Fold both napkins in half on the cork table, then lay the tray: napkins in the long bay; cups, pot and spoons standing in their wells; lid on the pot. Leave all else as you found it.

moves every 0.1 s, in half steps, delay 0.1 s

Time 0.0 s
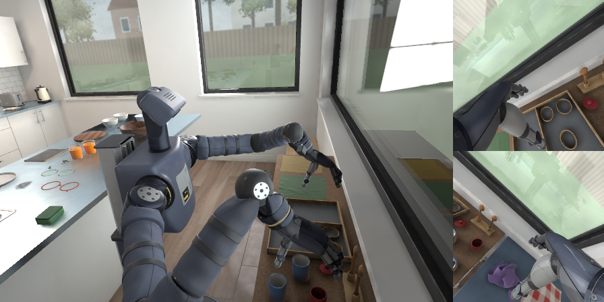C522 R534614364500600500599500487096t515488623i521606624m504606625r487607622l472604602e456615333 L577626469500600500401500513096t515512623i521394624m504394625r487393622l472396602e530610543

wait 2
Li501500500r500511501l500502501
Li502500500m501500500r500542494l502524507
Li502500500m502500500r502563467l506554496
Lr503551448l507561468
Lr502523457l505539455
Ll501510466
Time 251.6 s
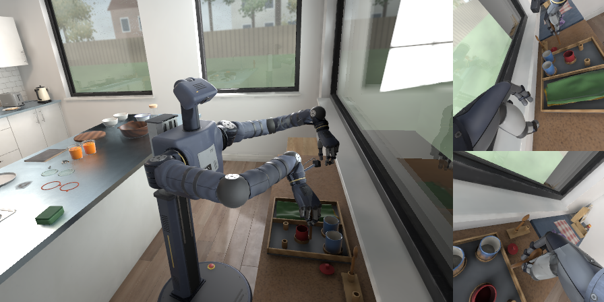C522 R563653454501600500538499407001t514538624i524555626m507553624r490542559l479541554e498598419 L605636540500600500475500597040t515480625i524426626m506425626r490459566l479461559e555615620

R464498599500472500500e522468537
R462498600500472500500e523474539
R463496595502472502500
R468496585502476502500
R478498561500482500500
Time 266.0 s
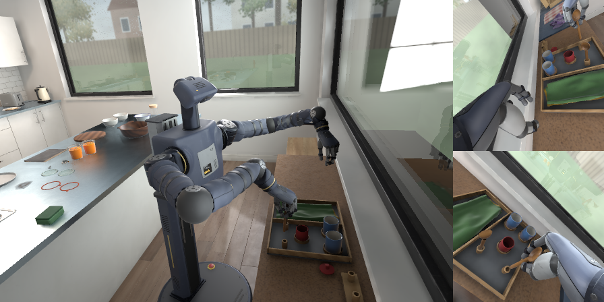C522 R544652462500600500599500487000t516538624i524557626m506550624r490541559l478540554e473595399 L606636540500600500475500597040t515480625i524426626m506425626r490459566l479461559e554615620

Ri499495499r500500501
hold
hold
R502518498
R504538497
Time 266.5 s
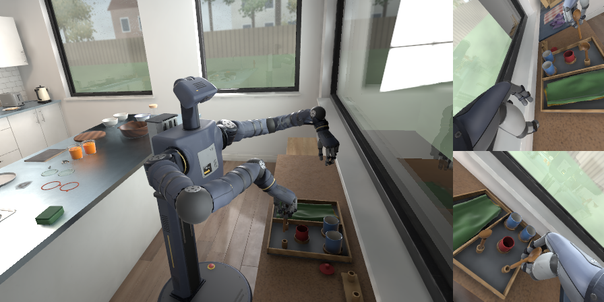C522 R543652462500600500599500487001t515538625i524557626m506550624r490541560l478540554e472595398 L606636540500600500475500597040t515480625i524426626m506425626r490459566l479461559e554615620

R502542498
R502534498
R500524498
R500516500
R500514500
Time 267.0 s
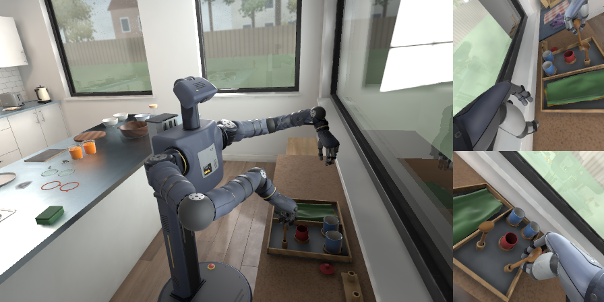C522 R544661462500600500599500487001t515538625i524557626m506550624r490541560l478540554e473601398 L606636540500600500475500597040t515480625i524426626m506425626r490459566l479461559e554615620

R500514500
R500518500
R500522500e505506503
R500528500
R500528500
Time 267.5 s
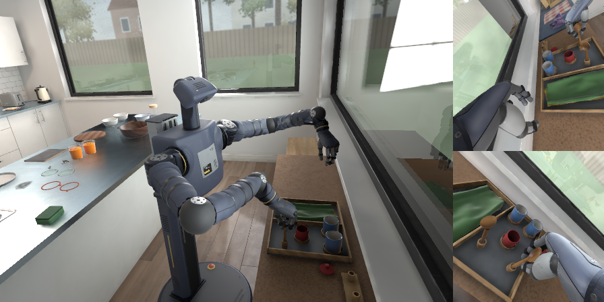C522 R544666462500600500599500487001t515538625i524557626m506550624r490541560l478540554e474604399 L606636540500600500475500597040t515480625i524426626m506425626r490459566l479461559e554615620

R500518500
hold
hold
R498500500t501503499i499497499l500500501
Rt500501500i500499500l500500501
Rt500499500i500501500m500501500l500500499
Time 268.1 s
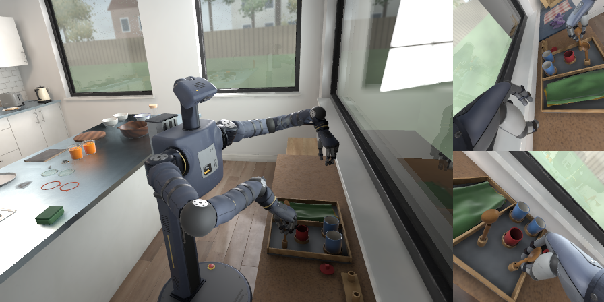C522 R544670462500600500599500487001t515538625i524557626m506550624r490541560l478540554e474606399 L606636540500600500475500597040t515480625i524426626m506425626r490459566l479461559e554615620

Rt500498500i500502500m500503500l500500499
Rt500497500i500503500m500504500
Rt500496500i500504500m500505500
Rt500489500i500510500m500514501r500500502l501499502
Rt500482500i499515499m500518501r500499503l501499504
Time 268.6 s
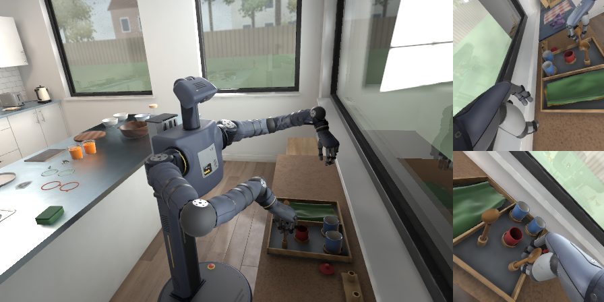C522 R544670462500600500599500487008t515534625i524560626m506554624r490541560l478540554e474606399 L606636540500600500475500597040t515480625i524426626m506425626r490459566l479461559e554615620

Ri500514499m500519501r500499504
Rl500500503
Rr500500502
Ri500501500l500500502
Rr500500501
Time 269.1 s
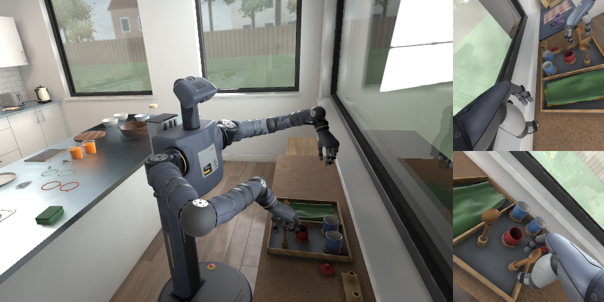C522 R544670462500600500599500487045t515517625i524577625m506576625r490540565l478539559e474606399 L606636540500600500475500597040t515480625i524426626m506425626r490459566l479461559e554615620

hold
hold
hold
R500474500
R500444500
R500418500
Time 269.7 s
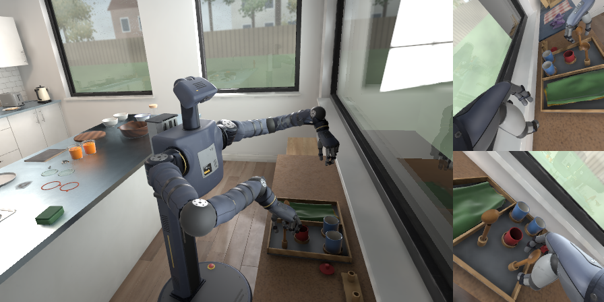C522 R544668462500600500599500487045t515516625i524577625m506577625r490540566l478539560e474605399 L606636540500600500475500597040t515480625i524426626m506425626r490459566l479461559e554615620

R505408493t500505500i500496500m500496500e492440501
R528428473498502500500t500506500i500495500m500495500
R554456448498506500500t500506500i500495500m500495500
R570482433500508502500t500501500i499500500m500499500
R573496427500508500500t501509498i499496499m500496499r500500499l501500499
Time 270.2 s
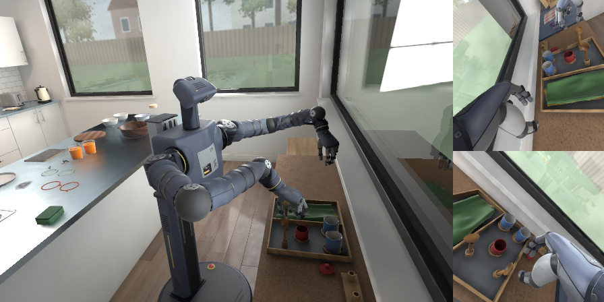C522 R550649456500600499599500485036t515521625i524572625m506572625r490540566l478539560e472594399 L605636540500600500475500597040t515480625i524426626m506425626r490459566l479461559e555615620

R573502427500508500500t500502500i500497500m500498500r500500501l501500500e513508506
R573508429500508498500t500509498i500496499m500496499r500500499l500500499e518506509
R566528436500508498500t499498501i501500501m500500501r500500501l500500501e522516510
R556554446500506498500e522528510
R535580466t500496501
